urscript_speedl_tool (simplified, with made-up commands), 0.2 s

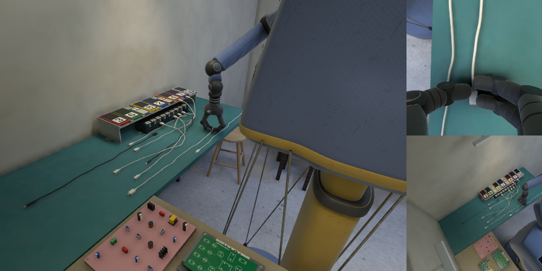R 85 621 1161, 0 100 -1, -89 0 46, 3, tips 0 -15 158, 15 7 160, -15 14 159. Base. Camera 629, 3 49 87, 100 -5 0

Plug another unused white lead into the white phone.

speedl(in_tool([-0.074, 0.032, -0.082, -0.04, -0.01, -0.33]), a=5)
rq_move(255)
set_thumb([0.000, 0.000, 0.000])
set_index([0.000, 0.000, 0.000])
set_middle([0.000, 0.000, 0.000])
set_base([0.000, 0.000, 0.00])
